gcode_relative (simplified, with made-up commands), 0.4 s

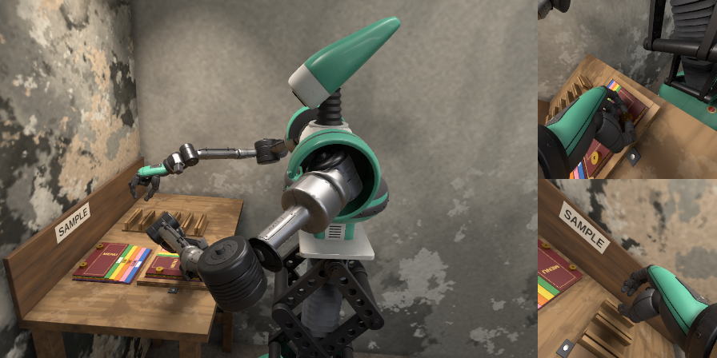R 606 -181 998, 33 6 -94, 93 17 34, 21, tips 15 29 125, 24 65 125, 6 65 125, -10 40 66, -21 39 60. L 357 86 887, 1 0 -100, 36 93 1, 6, tips 18 -32 106, 18 -62 108, 7 -44 64, -10 -41 58, -21 -41 52. Base. Camera 144 908 1500, 2 -94 -35, -100 -4 6

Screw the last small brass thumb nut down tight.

T1 G91 G1 X0.0 Y0.0 Z0.0 A0.0 B0.0 C0.0 S21.7
T2 G91 G1 X-1.9 Y-0.9 Z1.0 A0.0 B0.1 C-45.3 S0.0
T2 M100 (middle) 0.0 -1.0 -1.5
T2 M100 (ring) -0.6 -2.5 -2.1
T2 M100 (little) -0.5 -0.8 -1.1
